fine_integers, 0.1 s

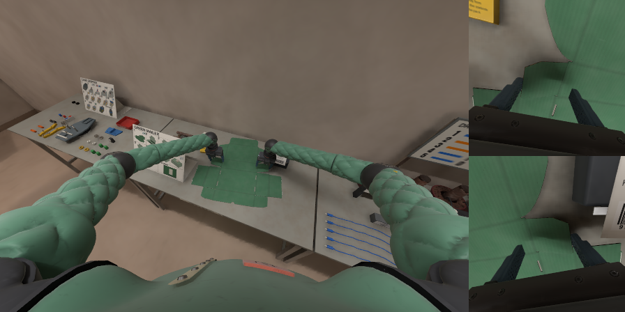R 789 -201 45, 2 11 -99, -17 -98 -11, 82. L 844 129 45, -1 -11 -99, -17 -98 11, 82. Base. Head 0 50. Camera 146 -1 937, 64 0 -77, 0 -100 0
78899,-20080,4515,-30207,2617,-119,8248,84432,12912,4520,30222,-2545,-68,8247,0,0,0,36,8713

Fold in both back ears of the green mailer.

79078,-17701,6645,-29625,2541,-199,8000,83854,10629,6563,29613,-2493,-113,8000,-18,-2,-3,51,8706
